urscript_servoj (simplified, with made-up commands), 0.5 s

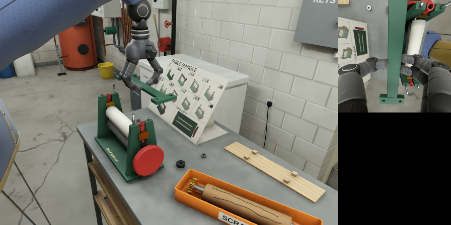R joints 121 16 -99 112 -78 27 -10, 622 74 261, 1 1 -100, -96 -29 -1, 26, tips 0 -25 158, 15 23 159, -15 23 159. Torso joints 641. Camera 447 -744 581, 29 84 -45, 95 -31 2
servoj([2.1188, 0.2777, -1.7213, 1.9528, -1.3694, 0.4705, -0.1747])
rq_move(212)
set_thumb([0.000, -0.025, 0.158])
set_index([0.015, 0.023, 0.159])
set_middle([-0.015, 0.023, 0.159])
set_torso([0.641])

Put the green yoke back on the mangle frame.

servoj([2.2235, 0.3145, -1.7654, 2.1480, -1.2328, 0.5205, 0.0020])
rq_move(237)
set_thumb([0.000, -0.009, 0.148])
set_index([0.015, 0.008, 0.152])
set_middle([-0.015, 0.008, 0.152])
